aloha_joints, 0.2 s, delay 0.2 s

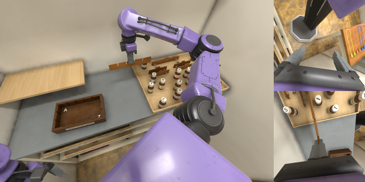R joints 104 71 87 101 -41 -123 10, 488 -372 225, 0 0 -100, -89 45 0, 3. L joints 167 0 10 139 22 -68 66, 239 200 165, -50 1 -86, -54 77 32, 94. Torso joints 735. Base. Head -44 55. Camera 102 -50 640, 41 -40 -82, -69 -72 0
[2.914, -0.001, 0.176, 2.424, 0.381, -1.190, 1.150, 1.00, 1.815, 1.242, 1.514, 1.759, -0.715, -2.150, 0.168, 0.03, 0.735, 0.000, 0.000, 0.000, -0.768, 0.963]

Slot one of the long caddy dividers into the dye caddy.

[2.915, -0.001, 0.175, 2.424, 0.382, -1.191, 1.150, 1.00, 1.816, 0.966, 1.501, 1.752, -0.710, -2.069, 0.397, 0.00, 0.735, 0.000, 0.000, 0.000, -0.767, 0.963]
